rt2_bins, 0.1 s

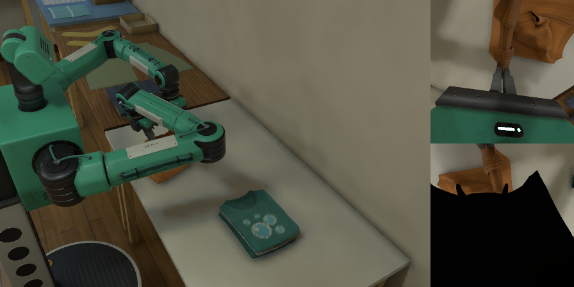R 416 19 181, 30 -6 -95, 31 -94 15, 4. L 542 67 182, 11 -12 -99, -32 94 -15, 5. Base. Camera 43 -1064 1045, 41 68 -61, 87 -49 4

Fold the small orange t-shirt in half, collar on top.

0 126 135 122 125 127 128 255 125 135 122 126 128 128 255 128 128 128
